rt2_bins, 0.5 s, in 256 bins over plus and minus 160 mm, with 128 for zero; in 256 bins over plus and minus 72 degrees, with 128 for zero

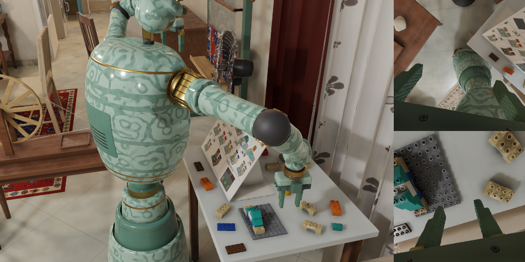R 288 -499 108, -1 0 -100, 83 -56 -1, 45. L 351 221 488, 1 1 -100, 1 -100 -1, 110. Base. Camera -568 -1041 932, 56 67 -49, 76 -64 -1

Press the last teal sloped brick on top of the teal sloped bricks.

0 195 69 108 128 128 116 150 128 128 128 128 128 128 0 128 128 128
